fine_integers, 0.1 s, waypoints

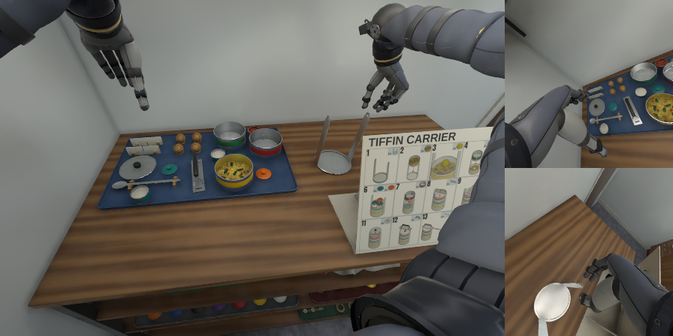R 504 -624 228, 7 22 -97, -29 -93 -23, 30, tips 14 25 124, 24 69 125, 6 69 125, -10 40 66, -22 39 59. L 592 -19 359, 0 0 -100, -100 0 0, 96, tips 15 12 123, 21 -106 124, 4 -106 125, -13 -107 122, -28 -104 102. Head -26 44. Camera 124 -36 549, 64 -32 -70, -44 -90 0
50356,-62383,22809,-28829,4381,-498,2961,1448,2470,12410,2400,6924,12490,593,6937,12534,-1010,4031,6585,-2159,3946,5919,59226,-1902,35889,22220,-22203,-5,9600,1509,1197,12309,2108,-10567,12423,399,-10621,12529,-1252,-10688,12155,-2814,-10439,10221,-4560,7729

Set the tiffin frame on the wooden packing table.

50340,-62470,19128,-28843,4354,-542,2988,1461,2449,12413,2399,6942,12494,591,6956,12540,-1012,4032,6588,-2082,3869,5950,59214,-1915,35911,22221,-22209,1,9600,1509,1197,12309,2108,-10567,12423,399,-10621,12529,-1252,-10688,12155,-2814,-10439,10221,-4561,7729
